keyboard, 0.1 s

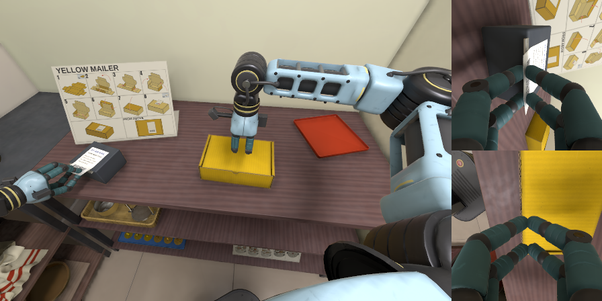R 47 398 372, -1 100 0, 15 0 99, 0, tips 19 -6 130, 19 8 130, -19 8 130, -19 -5 130. L -484 488 355, 32 42 85, 15 -91 39, 0, tips 19 5 131, 19 -8 131, -19 -7 131, -19 6 131. Base. Camera 573, 0 74 67, 100 0 0

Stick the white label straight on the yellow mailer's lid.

L> a2 r4 s4
